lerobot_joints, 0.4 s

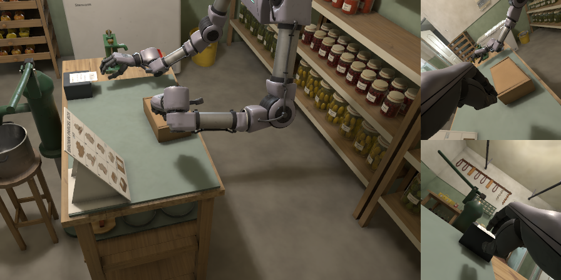R joints 9 9 47 -24 37 28, 588 -303 890, 77 17 -61, 60 13 79, 27, tips 15 26 124, 22 68 125, 5 68 125, -11 40 66, -27 38 59. L joints 0 22 96 -112 85 106, 382 169 976, -1 -18 -98, -21 96 -18, 0, tips 15 -41 125, 21 -51 126, 5 -49 125, -11 -40 62, -27 -39 56. Torso joints 599. Base. Camera 518 1134 1726, -22 -72 -66, -97 24 6
{"right_j1.pos": 9.3, "right_j2.pos": 8.8, "right_j3.pos": 47.3, "right_j4.pos": -23.6, "right_j5.pos": 36.9, "right_j6.pos": 28.0, "right_grip.pos": 28, "right_thumb_x.pos": 14.6, "right_thumb_y.pos": 25.9, "right_thumb_z.pos": 123.9, "right_index_x.pos": 22.3, "right_index_y.pos": 67.6, "right_index_z.pos": 125.4, "right_middle_x.pos": 5.0, "right_middle_y.pos": 67.8, "right_middle_z.pos": 125.1, "right_ring_x.pos": -11.3, "right_ring_y.pos": 40.0, "right_ring_z.pos": 65.8, "right_little_x.pos": -27.1, "right_little_y.pos": 37.8, "right_little_z.pos": 59.3, "left_j1.pos": 0.3, "left_j2.pos": 21.9, "left_j3.pos": 95.6, "left_j4.pos": -111.8, "left_j5.pos": 85.4, "left_j6.pos": 105.7, "left_grip.pos": 0, "left_thumb_x.pos": 14.7, "left_thumb_y.pos": -40.7, "left_thumb_z.pos": 124.5, "left_index_x.pos": 20.7, "left_index_y.pos": -51.1, "left_index_z.pos": 125.8, "left_middle_x.pos": 5.0, "left_middle_y.pos": -49.5, "left_middle_z.pos": 125.0, "left_ring_x.pos": -11.4, "left_ring_y.pos": -40.5, "left_ring_z.pos": 61.8, "left_little_x.pos": -27.4, "left_little_y.pos": -38.8, "left_little_z.pos": 56.0, "t1.pos": 598.7, "forward.pos": 0.0, "left.pos": 0.0, "turn_left.pos": 0.0}

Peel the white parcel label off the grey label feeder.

{"right_j1.pos": 13.9, "right_j2.pos": 8.5, "right_j3.pos": 41.2, "right_j4.pos": -23.8, "right_j5.pos": 38.5, "right_j6.pos": 27.2, "right_grip.pos": 28, "right_thumb_x.pos": 14.6, "right_thumb_y.pos": 25.7, "right_thumb_z.pos": 123.9, "right_index_x.pos": 22.1, "right_index_y.pos": 67.8, "right_index_z.pos": 125.5, "right_middle_x.pos": 5.0, "right_middle_y.pos": 68.0, "right_middle_z.pos": 125.2, "right_ring_x.pos": -11.3, "right_ring_y.pos": 40.0, "right_ring_z.pos": 65.7, "right_little_x.pos": -27.1, "right_little_y.pos": 38.0, "right_little_z.pos": 59.3, "left_j1.pos": 0.5, "left_j2.pos": 21.9, "left_j3.pos": 95.4, "left_j4.pos": -111.8, "left_j5.pos": 85.5, "left_j6.pos": 105.6, "left_grip.pos": 0, "left_thumb_x.pos": 15.0, "left_thumb_y.pos": -44.0, "left_thumb_z.pos": 123.5, "left_index_x.pos": 20.7, "left_index_y.pos": -48.2, "left_index_z.pos": 124.8, "left_middle_x.pos": 5.0, "left_middle_y.pos": -48.7, "left_middle_z.pos": 124.7, "left_ring_x.pos": -11.4, "left_ring_y.pos": -40.5, "left_ring_z.pos": 62.2, "left_little_x.pos": -27.1, "left_little_y.pos": -38.8, "left_little_z.pos": 56.1, "t1.pos": 598.7, "forward.pos": 0.1, "left.pos": 0.1, "turn_left.pos": 0.0}
